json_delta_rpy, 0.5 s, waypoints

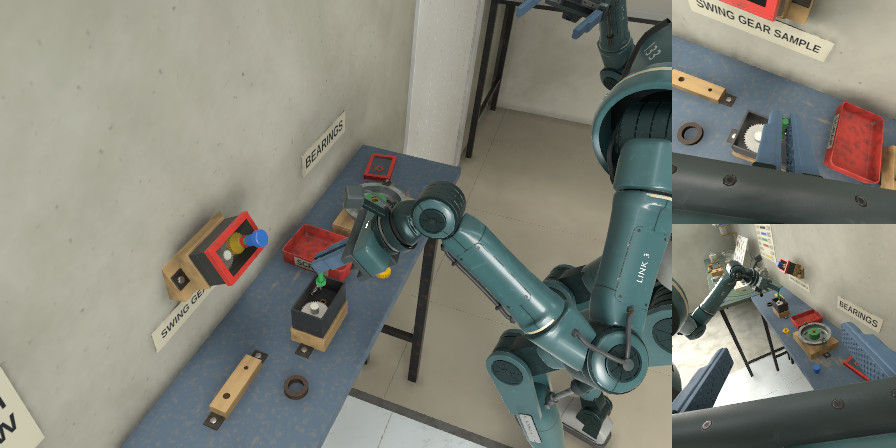R 329 -49 1146, 14 96 -25, 99 -13 8, 110. L 378 564 943, 71 31 -64, 40 -92 0, 6. Camera -31 1033 1530, 49 -60 -64, -78 -63 0

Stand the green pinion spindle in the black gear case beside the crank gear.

{"right": {"position": {"x": 0.0, "y": 0.1, "z": 0.0}}, "left": {"position": {"x": -0.4, "y": -5.8, "z": -24.1}, "rotation": {"roll": -0.1, "pitch": 0.0, "yaw": -0.2}, "grip": 0.00}}
